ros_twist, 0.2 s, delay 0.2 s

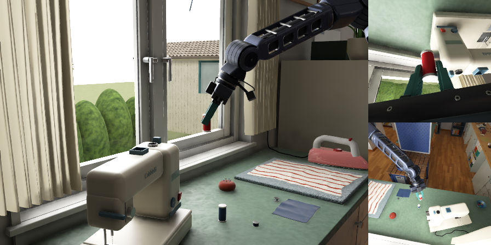R 772 348 334, 38 28 -88, -59 81 0, 26. Camera 134 1222 513, 63 -76 -17, -77 -64 0

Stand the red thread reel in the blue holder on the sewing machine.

twist: {linear: {x: 0.044, y: 0.224, z: 0.029}, angular: {x: 0.03, y: -0.01, z: 0.14}}
gripper: {position: 0.000}
